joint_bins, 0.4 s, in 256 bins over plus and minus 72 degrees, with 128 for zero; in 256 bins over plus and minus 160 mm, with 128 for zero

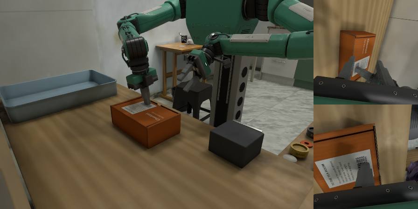R joints 76 3 -88 65 86 -84 -28, 623 82 91, -14 8 -99, -99 1 14, 0. L joints 65 54 -91 136 9 -81 -1, 535 192 171, 82 -3 -57, 57 0 82, 50. Torso joints 652. Base. Camera 1097 690 423, -59 -69 -41, -75 66 -2

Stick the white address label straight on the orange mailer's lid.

132 132 128 133 131 126 130 93 128 128 128 128 128 128 128 116 129 128 128 128
